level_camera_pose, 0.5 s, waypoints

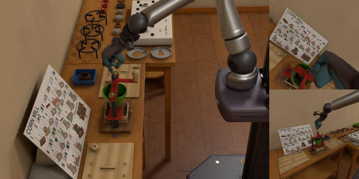R -141 1008 1376, 0 100 -2, -100 0 5, 0, tips 22 45 81, 17 48 124, 6 43 75, -10 40 66, -23 38 61. Base. Camera 1279, -3 63 78, 100 5 0
R465752594500600498400500505000t500500500i500500500m500500500r500500500l500500500 B500500500

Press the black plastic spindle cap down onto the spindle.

R467754595471596494404472507000m500500499r500500501l500500499
